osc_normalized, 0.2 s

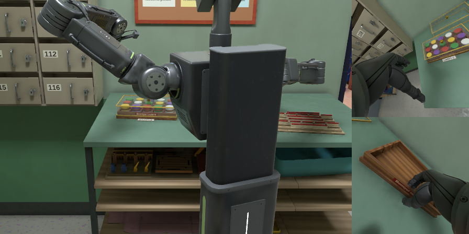R 570 -449 29, 1 -1 -100, 87 -50 1, 27, tips 13 20 104, 20 60 106, 6 60 106, -9 34 56, -18 33 50. L 462 236 278, 0 0 -100, -100 0 0, 81, tips 13 10 103, 18 -89 104, 3 -90 105, -11 -90 102, -24 -88 86. Base. Camera -937 518 581, 88 -34 -34, -36 -93 1

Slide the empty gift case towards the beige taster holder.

[0.014, -0.004, 0.001, 0.000, 0.000, 0.000, 0.40, 0.000, 0.000, 0.000, 0.001, -0.009, -0.004, 0.000, -0.007, -0.005, 0.000, 0.000, 0.000, 0.000, 0.000, 0.000, 0.000, 0.000, 0.000, 0.000, 0.000, 0.000, -1.00, 0.000, 0.000, 0.000, 0.000, 0.000, 0.000, 0.000, 0.000, 0.000, 0.000, 0.000, 0.000, 0.000, 0.000, 0.000, 0.000, 0.000, 0.000]
